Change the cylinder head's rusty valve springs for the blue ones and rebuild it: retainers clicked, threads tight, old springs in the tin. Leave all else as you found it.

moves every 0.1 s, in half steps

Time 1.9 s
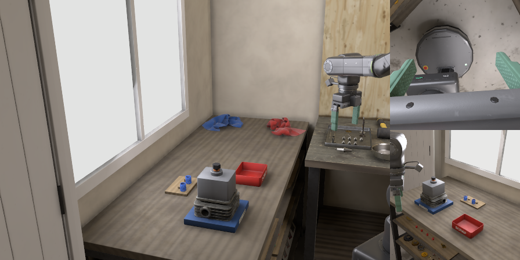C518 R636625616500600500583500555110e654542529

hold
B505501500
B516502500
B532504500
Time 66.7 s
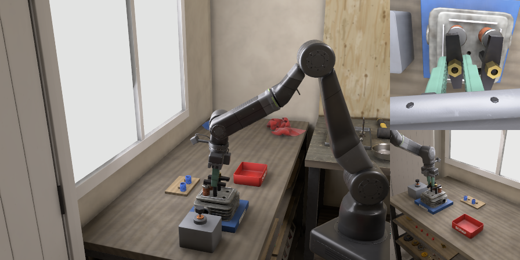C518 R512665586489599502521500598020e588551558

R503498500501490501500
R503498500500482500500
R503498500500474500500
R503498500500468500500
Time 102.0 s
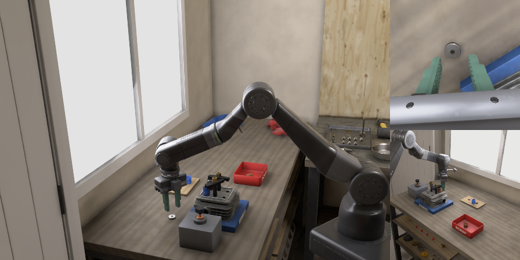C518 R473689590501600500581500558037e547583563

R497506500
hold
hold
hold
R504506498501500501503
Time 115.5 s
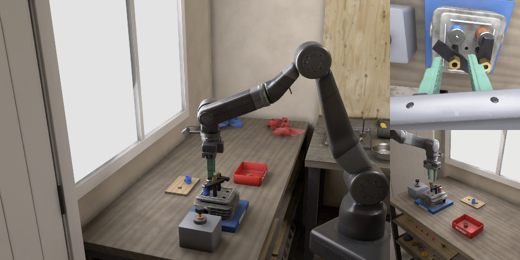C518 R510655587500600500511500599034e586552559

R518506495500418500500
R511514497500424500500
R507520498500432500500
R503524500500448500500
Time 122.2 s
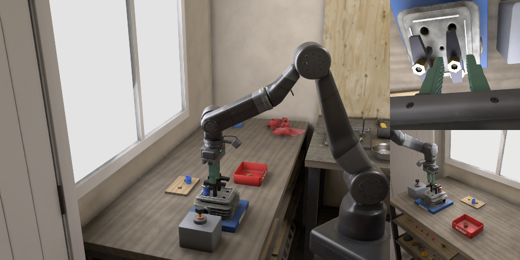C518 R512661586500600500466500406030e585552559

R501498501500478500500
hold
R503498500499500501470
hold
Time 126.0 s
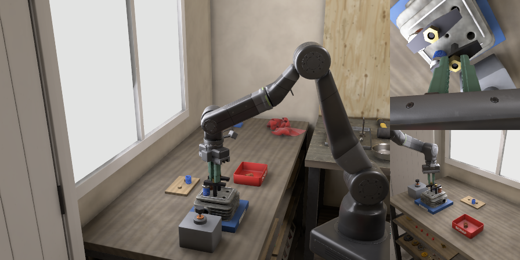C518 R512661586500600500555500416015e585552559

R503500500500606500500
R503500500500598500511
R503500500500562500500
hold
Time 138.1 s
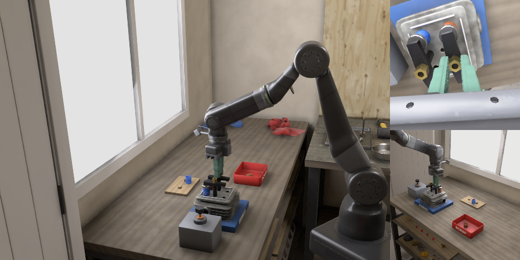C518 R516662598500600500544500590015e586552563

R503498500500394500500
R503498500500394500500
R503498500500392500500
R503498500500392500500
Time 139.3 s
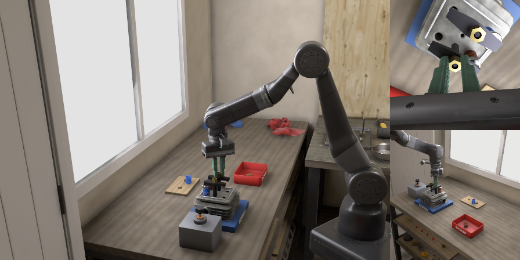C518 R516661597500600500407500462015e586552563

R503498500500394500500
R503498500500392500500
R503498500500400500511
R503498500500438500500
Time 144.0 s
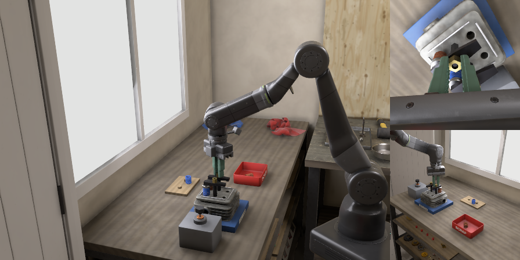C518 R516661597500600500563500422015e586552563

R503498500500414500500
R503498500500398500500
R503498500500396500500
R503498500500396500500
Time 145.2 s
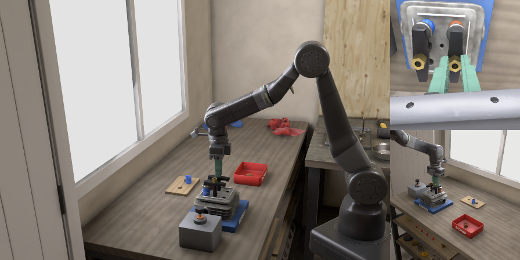C518 R516661597500600500514500599015e586552563

R503498500500396500500
R503498500500398500500
R503498500500398500500
R503498500500396500500
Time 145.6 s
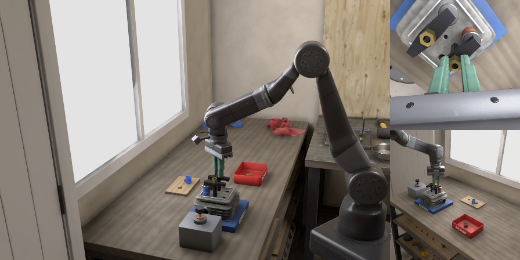C518 R516661597500600500441500581015e586552563

R503498500500396500500
R503498500500396500500
R503498500500396500500
R503498500500396500500
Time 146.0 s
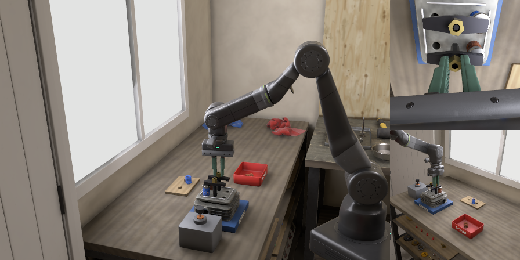C518 R516661597500600500403500525015e586552563

R503498500500396500500
R503498500500396500500
R503498500500396500500
R503498500500396500500
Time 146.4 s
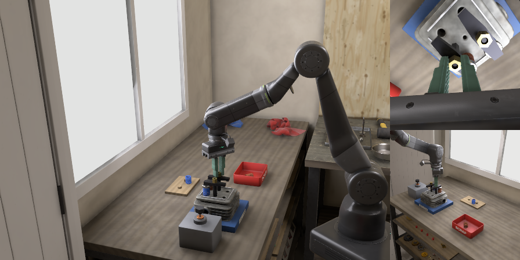C518 R516661597500600500419500442015e586552563

R503498500500400500500
R503498500500420500500
R503498500500444500500
R503498500500470500500
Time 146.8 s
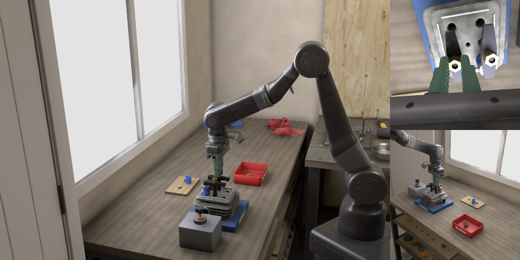C518 R516661597500600500459500409015e586552563

hold
hold
R503498500500500500517
hold
hold
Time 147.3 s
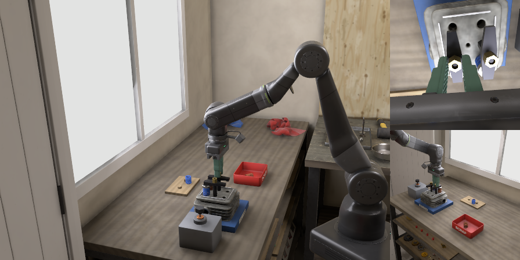C518 R516661597500600500461500408030e586552563

hold
R503498500501508501500
R503498500501544501500
R503498500500582500500
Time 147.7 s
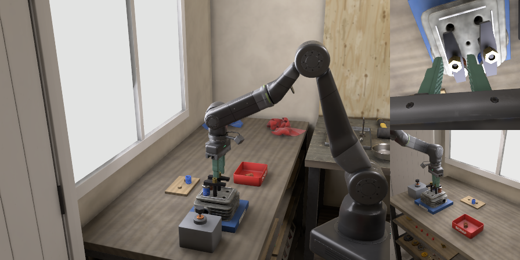C518 R517661597500600500442500419032e587552563

R501500499500600500500
R503500500500604500500
R503498500500604500500
R503498500499604501500
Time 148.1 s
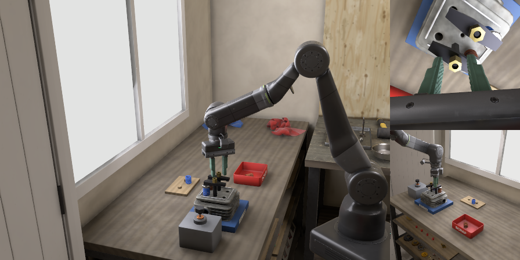C518 R516661597500600500401500483032e586552563

R503498500500604500500
R503498500500604500500
R501500499500602500500
R503500500500602500500
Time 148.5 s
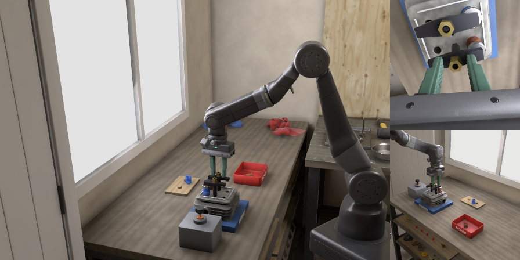C518 R517661597500600500418500557032e586552563

R503498500500604500500
R503498500500604500500
R503498500500604500500
R501498501500604500500
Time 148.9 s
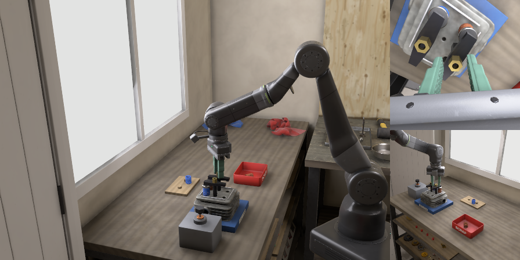C518 R517661597500600500481500598032e586552563

R501498501500604500500
R503500500500596500500
R503506500500560500500
R503512500
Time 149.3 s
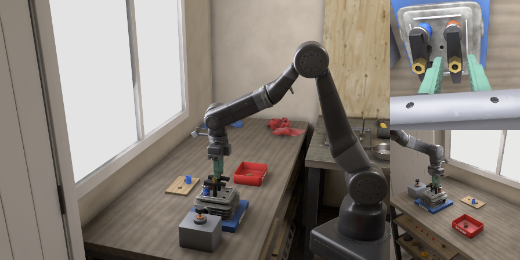C518 R517662597500600500536500593032e586552563

R503516500
R503514500501500501500
R503508500
hold
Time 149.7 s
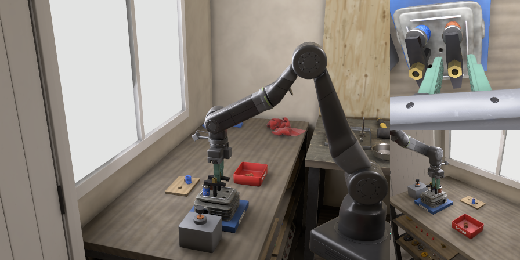C518 R517665597500600501536499593032e585553563

hold
R501498499500500500468
hold
hold
hold
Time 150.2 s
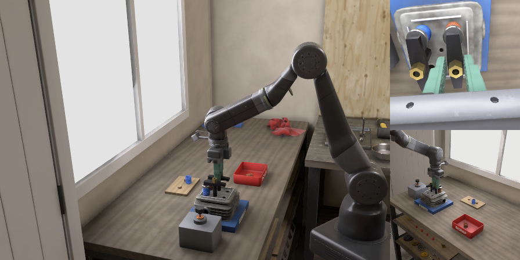C518 R517665597500600501536499593021e585553563

hold
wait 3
R503498500500500503500
R501498501502500507500
R501498501503500511500
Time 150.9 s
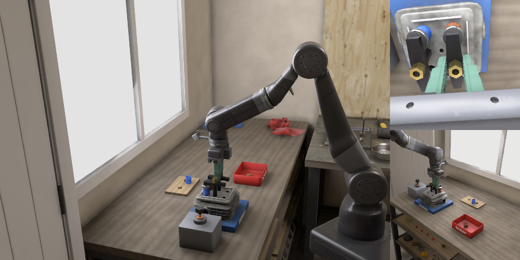C518 R516665597498600501536500593020e586552563

R503498500504500514500
R503498500505500512500
R503498500503500508500
R503498500502504504500
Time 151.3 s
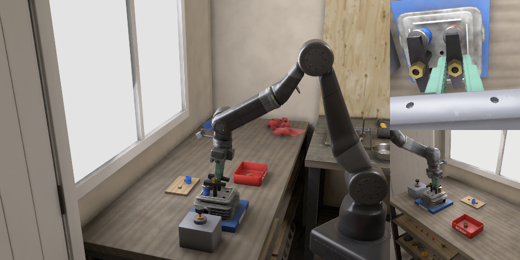C518 R516664597489599504536500593020e589551562

R503498500501508501500
R503498500500514500500
R503498500500520500500
R503498500500518500500
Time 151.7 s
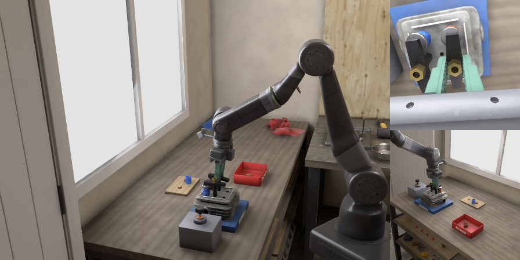C518 R516664598490599506546500589020e589551562

R503498500500512500500
hold
hold
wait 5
R503498500500504500500
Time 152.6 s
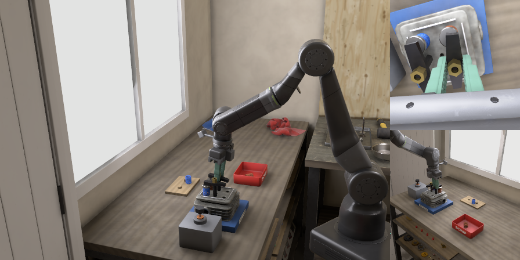C518 R516664598490599506550500586020e589551562

R503498500500510500500
R503498500500518500500
R504498501499526501500
R504498501499534501500
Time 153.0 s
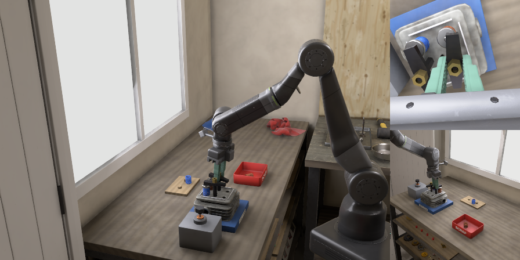C518 R516664598491599507561500579020e589551562

R504498501500536500500
R504498501500536497500
R504498501496536496500
R503500500493536496500
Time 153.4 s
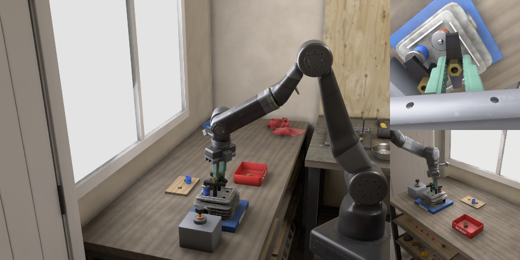C518 R517664598494600508580500560020e588551562

R503500500493536496500
R503500500493536496500
R503500500494536498500
R503498500494534498500
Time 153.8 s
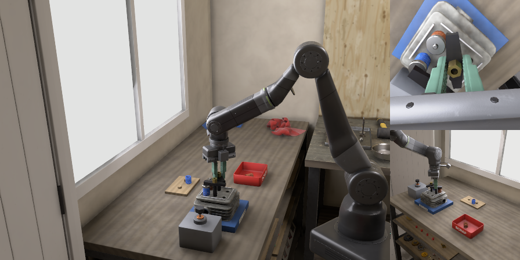C518 R517665598499600503593500536020e586552563

R503498500496528499500
R503500500496520499500
R503500500497512500517
R503498500500506500500
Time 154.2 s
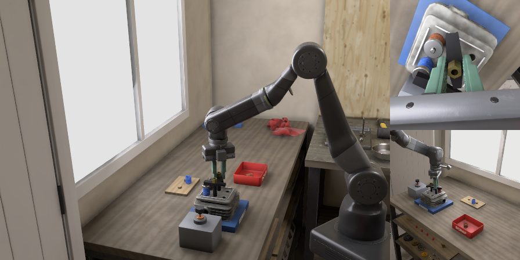C518 R517665598500600500598500520020e585553564

R503498500500502500500
hold
hold
hold
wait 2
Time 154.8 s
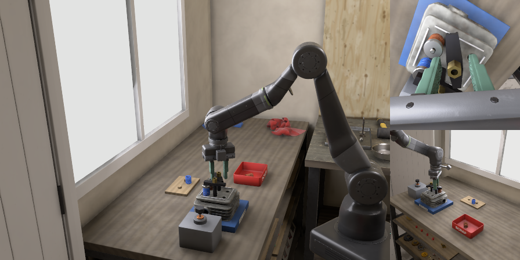C518 R517665598500600500598500519037e585553564

R503488500
R503478500500498500500
R503472500500490500500
R501472501500476500500
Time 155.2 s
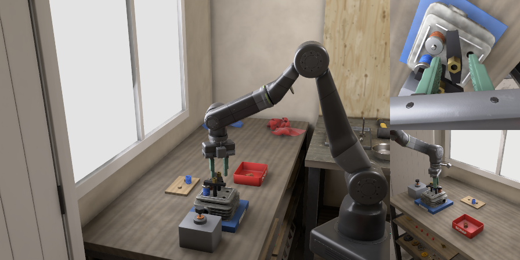C518 R517662597500600500598500521037e587552563

R501472501500456500500
R501472501500440500500
R496478502500430500500
R490488505500424500500
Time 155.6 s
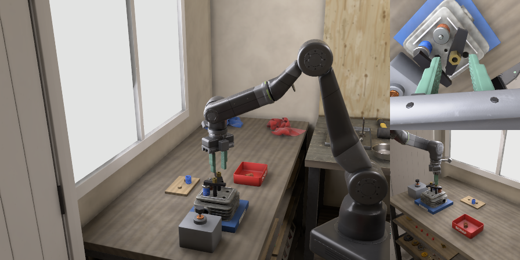C518 R516656598500600500580500560037e589551563

R486496506500420500500
R486498506500420500500
R483500507500420500500
R483500507500422500500
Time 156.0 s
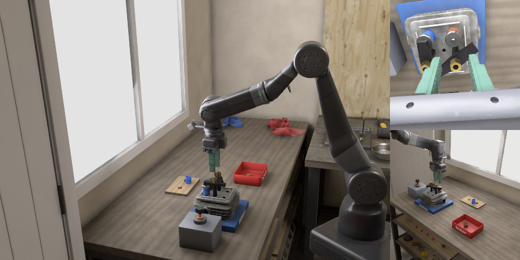C518 R512655599500600500532500595037e586552564

R486500506500428500500
R490500505500436500500
R493498505500454500500
R496498502500472500500
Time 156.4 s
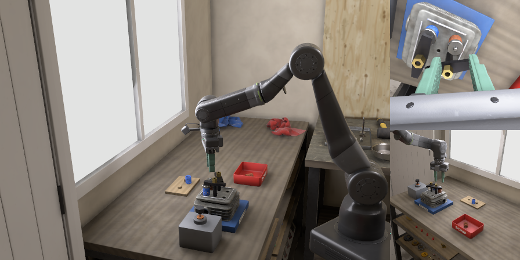C518 R509656600500600500486500599037e583554564

hold
R503498500500496503500
hold
R503498500500500500500
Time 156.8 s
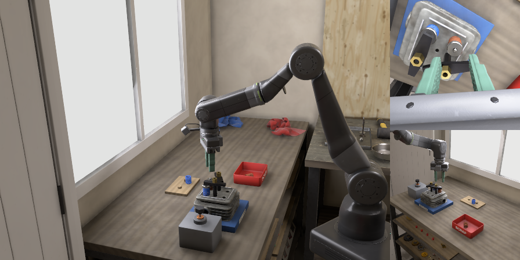C518 R509656601499600500480500598037e583554564

hold
hold
R503508500
R503520500
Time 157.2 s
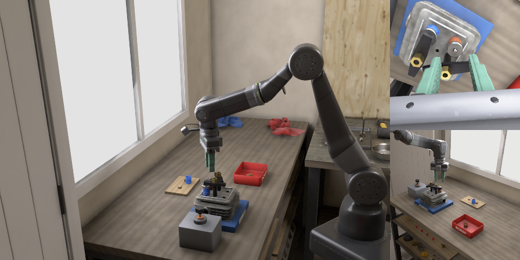C518 R509656601500600500480500598037e582554565

R503530500
R503536500
R501538501
R501536501
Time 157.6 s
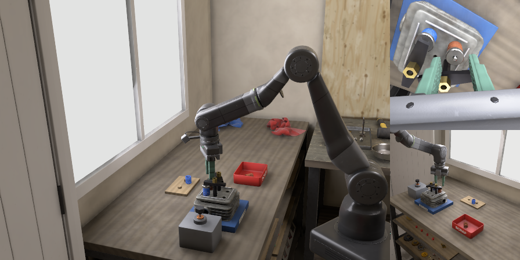C518 R509664601500600500481500598037e579556565

R503532500
R503524500
R503512500
hold
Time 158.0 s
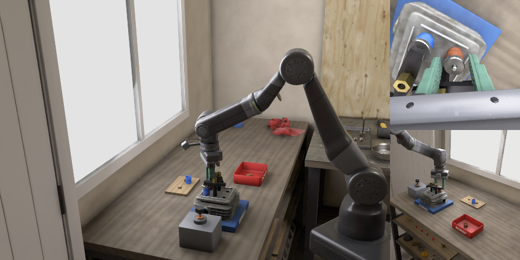C518 R509670601500600500481500598037e576558566

hold
R503498500500500500463
hold
hold
hold
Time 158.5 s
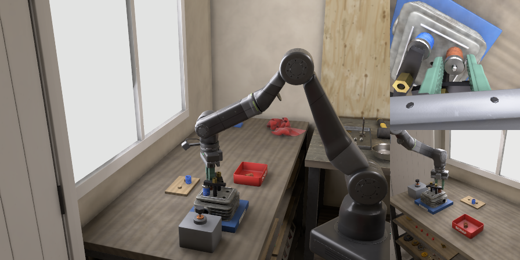C518 R509670601500600500481500598026e576558566

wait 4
R501492501
R501486501
R501480501
R503476500
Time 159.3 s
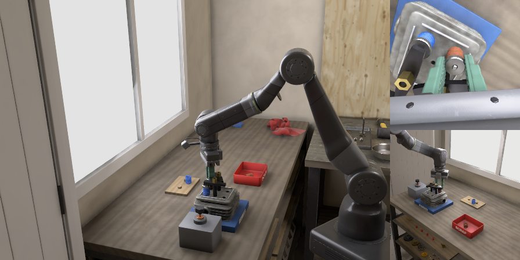C518 R509668601500600500481500598025e577557566

R503488500
hold
hold
R501502501
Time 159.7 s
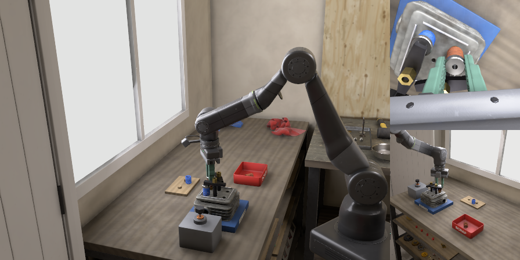C518 R509667601500600500481500598025e578557566

R501508501
R503512500
R503512500501500501510
R503508500500500500509
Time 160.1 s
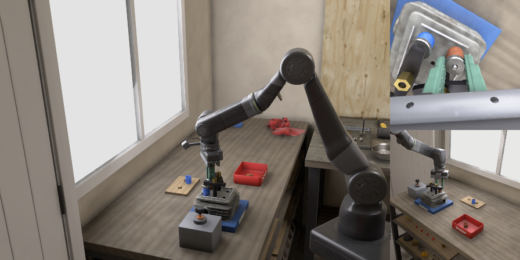C518 R509669601500600500481500598025e577557566

hold
hold
R503496500
R503490500
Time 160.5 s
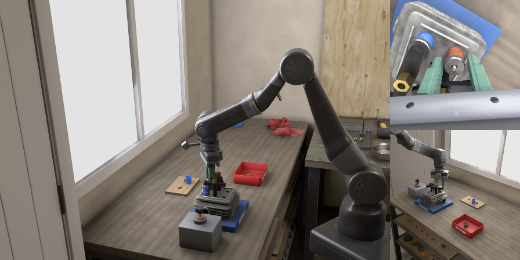C518 R509669601500600500481500598034e577558566

R503484500
R503486500
hold
hold
R503498500501500501466
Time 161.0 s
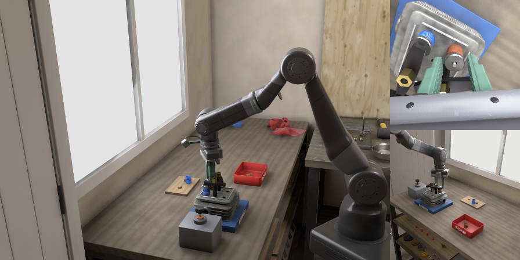C518 R509667601500600500481500598034e577557566

hold
hold
hold
hold
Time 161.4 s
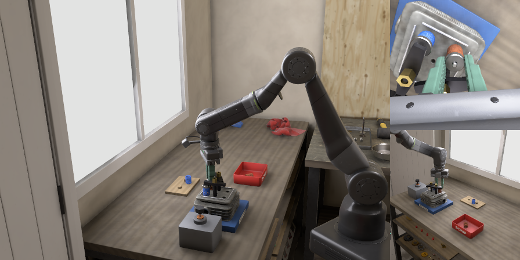C518 R509667601500600501481499598025e578557566

hold
hold
hold
R503488500
R503476500
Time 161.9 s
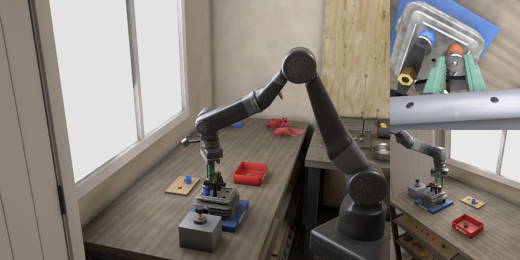C518 R509666601500600500481500598024e578557566

R503460500
R500452500
R493450505
R484460509
